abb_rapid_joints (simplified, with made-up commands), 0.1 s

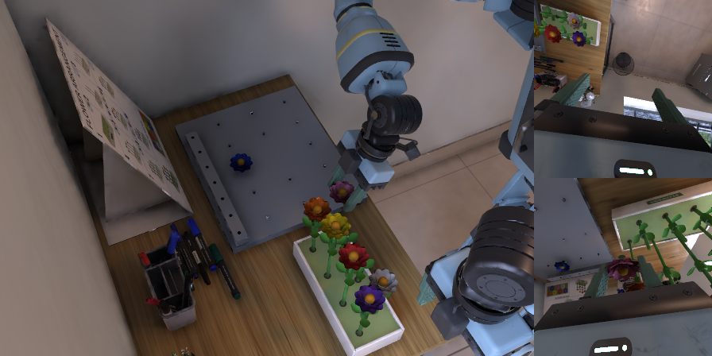R joints 95 46 -107 126 50 -74 89, 411 -185 192, 39 0 -92, 1 100 0, 50. L joints 119 35 -90 83 -75 103 -130, 501 208 466, 0 0 -100, 0 100 0, 110. Torso joints 508. Base. Camera 812 362 1178, -24 -53 -81, -91 41 -1
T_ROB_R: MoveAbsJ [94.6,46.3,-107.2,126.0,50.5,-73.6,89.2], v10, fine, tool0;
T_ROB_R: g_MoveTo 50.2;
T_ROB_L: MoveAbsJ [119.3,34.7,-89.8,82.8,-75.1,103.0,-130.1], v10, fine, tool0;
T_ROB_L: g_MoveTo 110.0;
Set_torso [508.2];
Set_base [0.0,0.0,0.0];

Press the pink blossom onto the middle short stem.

T_ROB_R: MoveAbsJ [94.5,37.4,-105.4,124.5,52.1,-77.9,94.8], v400, fine, tool0;
T_ROB_R: g_MoveTo 38.2;
T_ROB_L: MoveAbsJ [119.4,34.8,-89.8,82.9,-75.1,103.0,-130.0], v10, fine, tool0;
Set_base [-0.2,-0.2,0.0];
